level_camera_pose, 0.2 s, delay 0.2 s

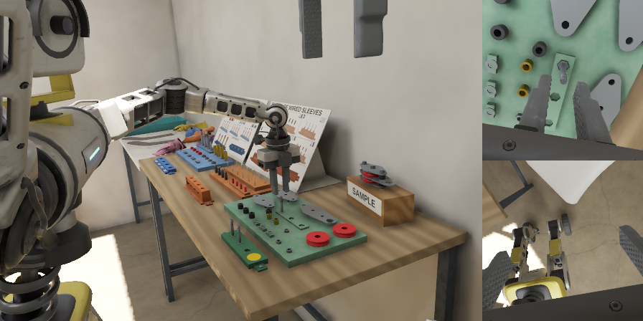R 89 -2 364, 0 100 0, 18 0 -98, 110. L 79 373 993, -1 100 0, 91 0 41, 24. Base. Camera 1308, -2 27 96, 100 9 0
R522500341500600500518500402110 L520593498499600500591500541024 B500500500

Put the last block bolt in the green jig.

L520596498500600501591500541024
